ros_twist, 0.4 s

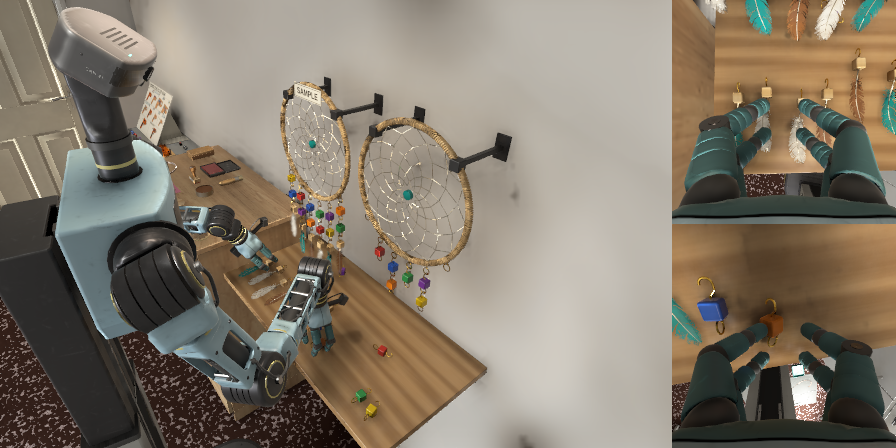R 373 -29 34, -6 -9 -99, 5 -100 9, 33, tips 19 -24 130, 19 25 131, -19 25 131, -19 -25 131. L 347 287 98, 53 10 -84, 15 -99 -2, 29, tips 19 23 131, 19 -23 131, -19 -22 131, -19 22 131. Base. Camera 100 -715 874, 37 76 -54, 90 -44 -1

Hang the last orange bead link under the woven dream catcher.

right_twist: {linear: {x: -0.001, y: 0.039, z: -0.022}, angular: {x: 0.18, y: 0.00, z: 0.00}}
right_gripper: {position: 0.026}
right_thumb: {thumb_x: 0.000, thumb_y: 0.011, thumb_z: -0.001}
right_index: {index_x: 0.000, index_y: -0.013, index_z: -0.002}
right_middle: {middle_x: 0.000, middle_y: -0.013, middle_z: -0.001}
right_ring: {ring_x: 0.000, ring_y: 0.014, ring_z: -0.001}
left_twist: {linear: {x: 0.001, y: 0.000, z: 0.000}, angular: {x: 0.00, y: 0.00, z: 0.00}}
left_gripper: {position: 0.029}
left_thumb: {thumb_x: 0.000, thumb_y: 0.000, thumb_z: 0.000}
left_index: {index_x: 0.000, index_y: 0.000, index_z: 0.000}
left_middle: {middle_x: 0.000, middle_y: 0.000, middle_z: 0.000}
left_ring: {ring_x: 0.000, ring_y: 0.000, ring_z: 0.000}
cmd_vel: {linear: {x: 0.000, y: 0.000}, angular: {z: 0.000}}
